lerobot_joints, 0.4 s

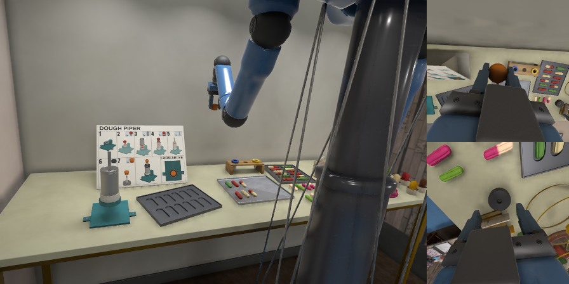R joints 12 7 93 0 -98 -109, 487 -294 862, 0 1 -100, 99 14 0, 77. L joints 12 32 105 1 -115 0, 636 331 1131, 34 6 -94, 20 -98 1, 37. Torso joints 770. Base. Camera -692 390 1298, 96 -5 -26, -3 -100 9
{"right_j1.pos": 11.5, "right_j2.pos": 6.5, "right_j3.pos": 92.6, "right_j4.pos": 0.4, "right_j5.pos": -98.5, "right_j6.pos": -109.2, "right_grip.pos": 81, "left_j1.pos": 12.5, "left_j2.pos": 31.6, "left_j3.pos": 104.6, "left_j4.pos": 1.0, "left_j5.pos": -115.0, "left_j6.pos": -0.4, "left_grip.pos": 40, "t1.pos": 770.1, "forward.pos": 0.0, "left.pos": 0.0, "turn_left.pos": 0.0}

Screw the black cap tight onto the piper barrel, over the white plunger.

{"right_j1.pos": 11.4, "right_j2.pos": 6.7, "right_j3.pos": 91.5, "right_j4.pos": 0.4, "right_j5.pos": -97.6, "right_j6.pos": -109.1, "right_grip.pos": 81, "left_j1.pos": 12.4, "left_j2.pos": 31.6, "left_j3.pos": 104.7, "left_j4.pos": 1.0, "left_j5.pos": -115.2, "left_j6.pos": -0.4, "left_grip.pos": 0, "t1.pos": 770.1, "forward.pos": 0.0, "left.pos": 0.0, "turn_left.pos": 0.0}
